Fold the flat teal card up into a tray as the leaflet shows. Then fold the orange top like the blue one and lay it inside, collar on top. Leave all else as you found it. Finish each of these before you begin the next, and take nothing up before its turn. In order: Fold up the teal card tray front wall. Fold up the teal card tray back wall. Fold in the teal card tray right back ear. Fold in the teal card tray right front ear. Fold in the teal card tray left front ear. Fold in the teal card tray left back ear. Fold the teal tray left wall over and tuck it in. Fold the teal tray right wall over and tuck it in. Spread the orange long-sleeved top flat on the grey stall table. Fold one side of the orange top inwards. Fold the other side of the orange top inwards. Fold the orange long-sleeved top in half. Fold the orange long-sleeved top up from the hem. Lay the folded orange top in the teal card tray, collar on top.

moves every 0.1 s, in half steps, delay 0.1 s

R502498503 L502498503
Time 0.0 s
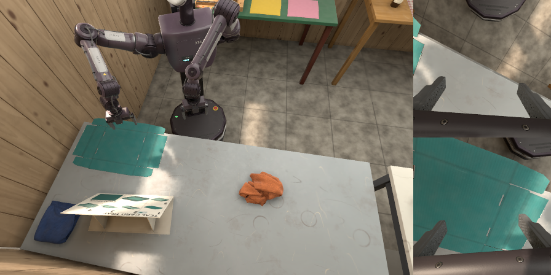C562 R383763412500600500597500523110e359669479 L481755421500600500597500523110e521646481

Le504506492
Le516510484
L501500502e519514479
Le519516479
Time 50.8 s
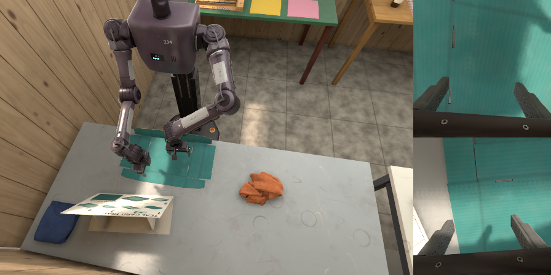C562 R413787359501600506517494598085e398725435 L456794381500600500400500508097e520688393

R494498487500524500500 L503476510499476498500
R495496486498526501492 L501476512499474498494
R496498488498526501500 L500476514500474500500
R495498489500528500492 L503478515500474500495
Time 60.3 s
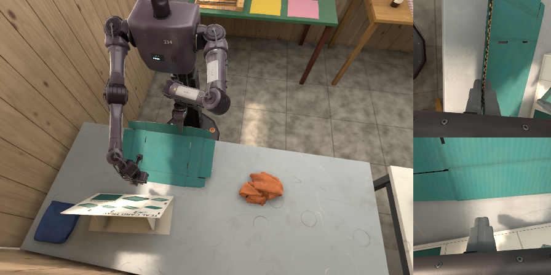C562 R408792339500600500599500484000e395700416 L459774409493588454486453413002e508683391

R497500524e486522512
R495508541e469550529
R491516546e470552534
R493518542
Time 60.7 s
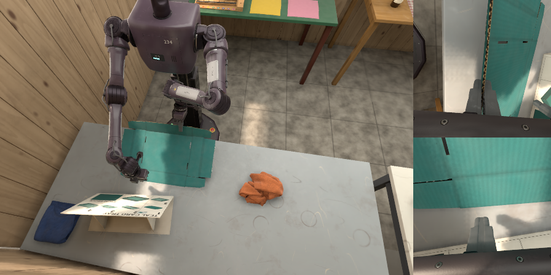C562 R407793344500600500599500484000e391706420 L459774409493588454486453413002e508683391

R494522536
R494528529
R495530521
R496528515
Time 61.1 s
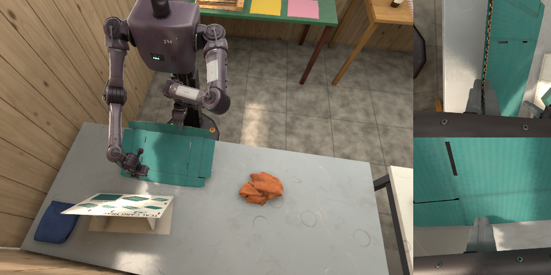C562 R405799351500600500599500484000e386714426 L459774409493588454486453413002e508683391

R497520510
R500512507
R500512507
R500514507
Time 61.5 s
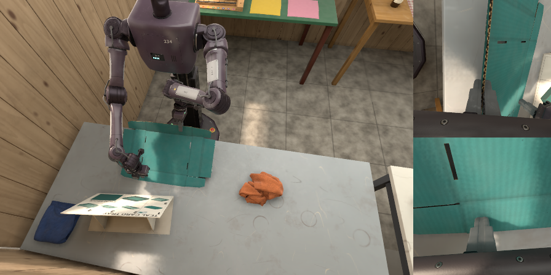C562 R405803352500600500599500484000e386715427 L459774409493588454486453413002e508683391

R500516507
R500516507
R500516507
hold
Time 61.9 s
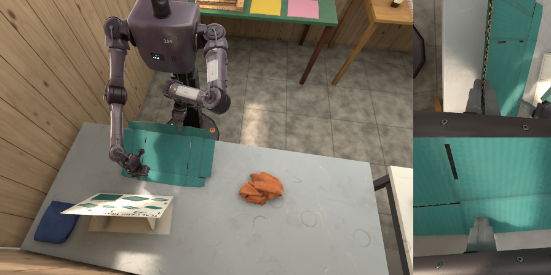C562 R405803352500600500599500484000e387715427 L459774409493588453486453413002e508683391

hold
R499512506
L502494503
L502490496506500498500e515474494
L499484488513500498500e525444490
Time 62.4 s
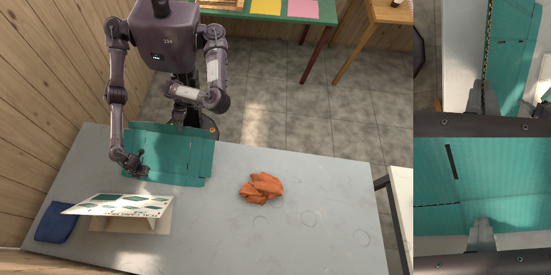C562 R405804352500600500599500484000e387715426 L459774408493588453486453413002e508683391

L498478484518500497500e530436494
L498476484517500496500e524442495
L497476485515500497500e526456499
L496476483516500498500e534466503
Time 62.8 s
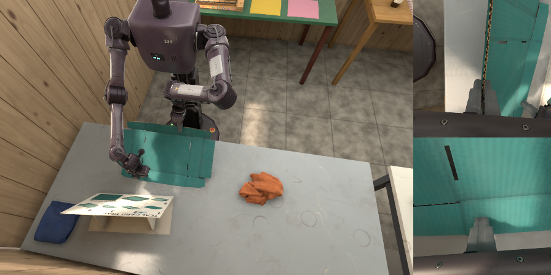C562 R405804352500600500599500484000e387715427 L459770405495593465485465408002e514671390

L496476483518498497500e531476505
L494474482518498497500e528482505
L495474479516500498500e525482504
L497474478516500498500
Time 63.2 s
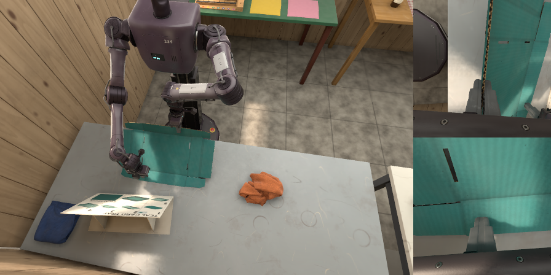C562 R405804352500600500599500484000e387715427 L458765402497598479484479404002e520665390

L495476476516500498500
L495476476516500498500
L494476475516498498500
L494476475516498498500
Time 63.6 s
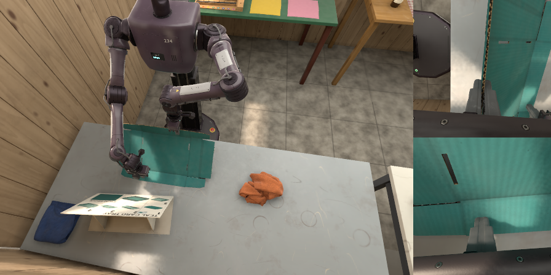C562 R405804352500600500599500484000e387714426 L457760397499600493483492402002e524661391

L494478475515500497500e488474501
L494478475515500497500e478468501
L493478473515498497500e483478500
L494480475513498498500
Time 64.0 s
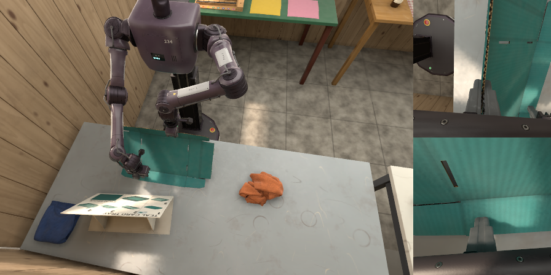C562 R405804352500600500599500484000e387715427 L456755391501600506483506402002e522656392

L495484476513498498500
L495486476512498499500e477486499
L495486476512500499500e471474501
L494484475512500499500
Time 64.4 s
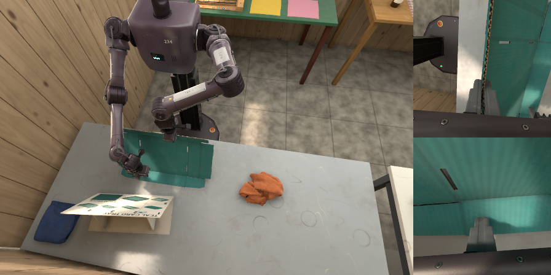C562 R405804352500600500599500484000e387715427 L455751385503598518484518403002e519654391

L493486476510498497500
L493488480509498499500
L496494488
hold
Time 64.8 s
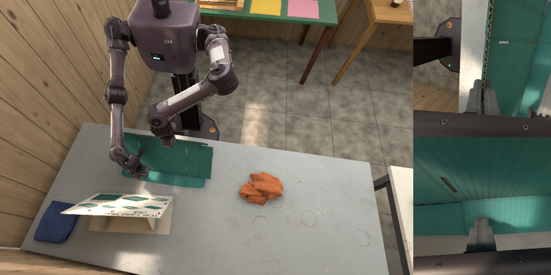C562 R405804352500600500599500484000e387715427 L454748380505596527484527405002e513651391

hold
hold
R500494503
R499480498 L500500503
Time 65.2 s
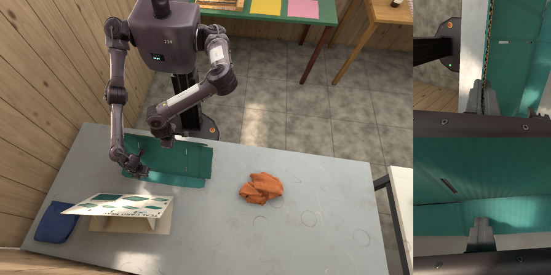C562 R405804352500600500599500484000e387715427 L454748380505596527484527405002e513651391

R501470492 L502508516496500501500
R502466486 L506516533493500500500
R504464482 L508520539493498500500
R503464476 L509522540494500502500
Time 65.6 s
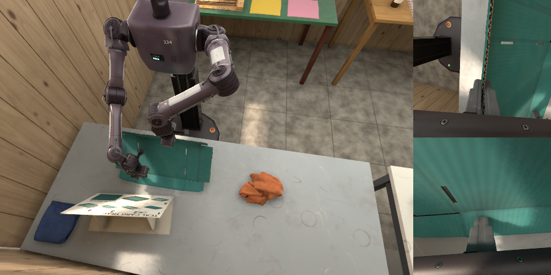C562 R405799350500600500599500484000e387714425 L454750383504597524484525404002e515652391

R502472472 L506526540494500502500
R504480470 L505528538496500501500
R504486470 L508532539497500500500
R504490475e529462479 L508536539497500500500e502516499
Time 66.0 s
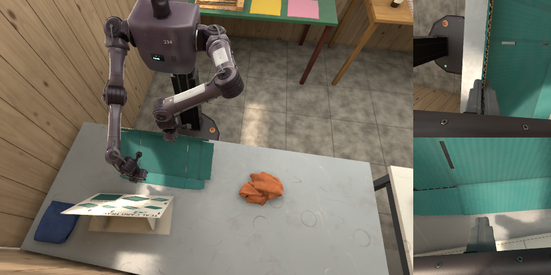C562 R406794343500600500599500484000e391705419 L456756391503598520484520403002e519655391

R505492489e519486492 L505538538497500502500
Re508494497 L505540538
L507544537497502500500
L506546533
